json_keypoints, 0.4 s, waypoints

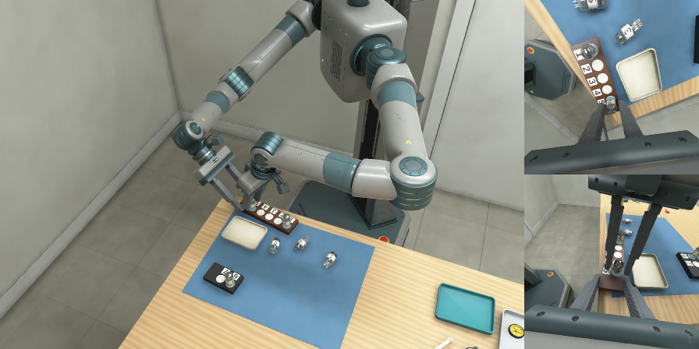R 531 322 873, -46 58 -67, 78 62 0, 54. L 519 351 899, 15 -27 -95, 88 48 0, 33. Camera 713 1228 1891, -18 -69 -70, -95 30 -5
{"right": {"points": [586.2, 251.9, 953.4, 501.9, 298.6, 873.0, 559.6, 344.4, 872.8]}, "left": {"points": [501.0, 383.5, 1013.3, 542.2, 363.7, 899.3, 496.0, 338.5, 899.2]}}

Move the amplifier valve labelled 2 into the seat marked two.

{"right": {"points": [586.5, 251.6, 953.2, 507.0, 302.2, 872.9, 555.3, 340.4, 872.6]}, "left": {"points": [501.3, 382.9, 1016.1, 534.4, 358.6, 902.0, 504.0, 342.1, 902.0]}}
